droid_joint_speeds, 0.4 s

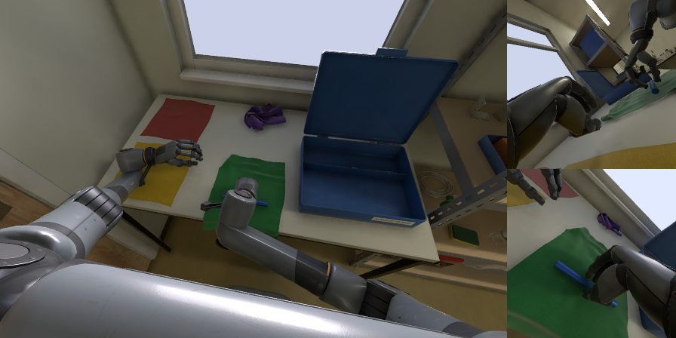R joints 17 7 -69 92 -21 -80 77, 431 99 825, 5 0 -100, 100 -1 5, 20, tips 16 28 124, 25 65 124, 6 65 125, -13 40 66. L joints 26 34 -29 20 -31 94 50, 538 294 854, 27 -75 -60, -21 56 -80, 22, tips 17 -28 124, 25 -66 125, 6 -66 125, -14 -66 121. Torso joints 736. Base. Head 10 56. Camera 120 12 1479, 55 10 -83, 17 -99 0

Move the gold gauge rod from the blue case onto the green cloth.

[0.01, -0.01, 0.04, 0.14, 0.02, -0.13, -0.09, 0.79, 0.000, 0.000, 0.000, 0.000, 0.000, 0.000, 0.000, 0.000, 0.000, 0.000, 0.000, 0.000, 0.00, 0.00, 0.00, 0.00, 0.00, 0.00, 0.00, 0.77, 0.000, 0.000, 0.000, 0.000, 0.000, 0.000, 0.000, 0.000, 0.000, 0.000, 0.000, 0.000, 0.000, 0.000, 0.000, 0.000, 0.00, 0.00]
